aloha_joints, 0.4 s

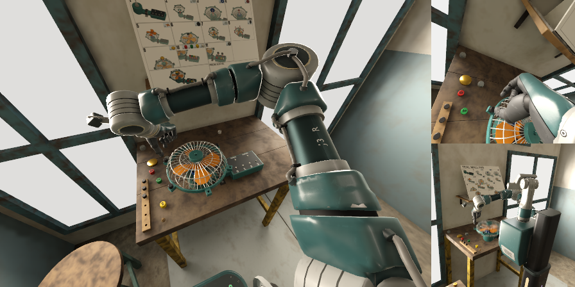R joints 113 20 -104 106 76 -91 108, 478 15 160, 0 0 -100, 92 -39 0, 14, tips 15 26 125, 15 68 126, 7 43 74, -10 40 66, -21 39 60. Torso joints 563. Base. Head -21 43. Camera 70 -31 499, 71 -26 -66, -36 -93 -2
[1.966, 0.354, -1.808, 1.857, 1.326, -1.581, 1.877, 0.15, 0.015, 0.026, 0.125, 0.015, 0.068, 0.126, 0.007, 0.043, 0.074, -0.010, 0.040, 0.066, -0.021, 0.039, 0.060, 0.563, 0.000, 0.000, 0.000, -0.364, 0.759]

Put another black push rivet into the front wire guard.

[1.902, 0.477, -1.762, 1.966, 1.237, -1.230, 1.342, 0.15, 0.015, 0.026, 0.125, 0.015, 0.068, 0.126, 0.006, 0.043, 0.073, -0.010, 0.040, 0.066, -0.022, 0.039, 0.059, 0.563, 0.000, 0.000, 0.000, -0.364, 0.759]
